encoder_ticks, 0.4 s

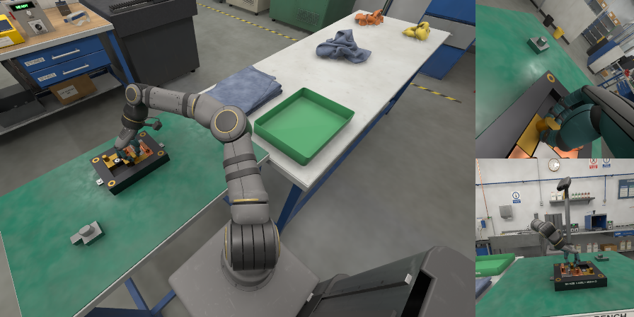R joints 42 66 73 69 -25 72 -75, 552 59 54, 1 1 -100, 2 100 1, 10, tips 12 27 105, 20 50 106, 4 50 106. Torso joints 484. Base. Camera -6 106 599, 44 -43 -79, -70 -71 0
2526,2796,2883,2831,1763,2862,1194,10,12,27,105,20,50,106,4,50,106,484,0,0,2048

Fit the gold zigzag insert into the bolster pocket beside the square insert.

2527,2795,2883,2831,1763,2863,1194,21,12,21,105,20,58,106,4,57,106,484,0,0,2048
